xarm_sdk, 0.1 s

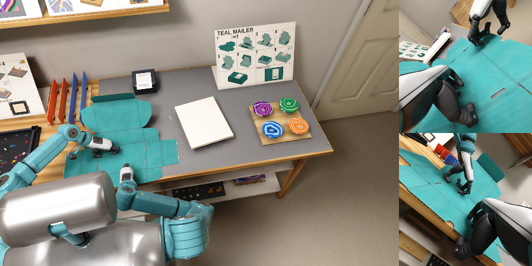R 443 -31 803, 24 0 -97, 97 0 24, 31, tips 16 15 107, 16 78 108, 6 43 74. L 584 68 799, 0 4 -100, -9 100 4, 30, tips 16 -15 107, 16 -77 106, 6 -43 74. Base. Camera -116 -246 1887, 57 -9 -82, -16 -99 0
right.set_servo_cartesian([443.3, -31.0, 802.8, 166.0, 0.2, 89.9])
right.set_gripper_position(271)
right.move_thumb(15.8, 15.2, 107.1)
right.move_index(15.8, 78.3, 107.8)
right.move_middle(6.1, 43.4, 74.4)
left.set_servo_cartesian([584.4, 67.8, 798.5, 177.8, 0.3, -175.1])
left.set_gripper_position(261)
left.move_thumb(15.9, -15.5, 107.0)
left.move_index(16.3, -76.6, 106.0)
left.move_middle(6.1, -43.4, 74.3)
base.move(0.0, 0.0, 0.0)

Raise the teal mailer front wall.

right.set_servo_cartesian([446.1, -31.0, 802.6, 166.1, 0.2, 89.9])
right.set_gripper_position(276)
right.move_thumb(16.6, 15.2, 107.1)
right.move_index(15.4, 78.2, 107.6)
right.move_middle(6.1, 43.5, 74.7)
left.set_servo_cartesian([583.9, 70.1, 787.4, 176.9, 0.0, -175.1])
left.set_gripper_position(292)
left.move_thumb(15.2, -15.5, 107.0)
left.move_index(14.3, -83.6, 111.0)
left.move_middle(6.1, -43.4, 74.4)
base.move(0.1, -0.1, 0.0)
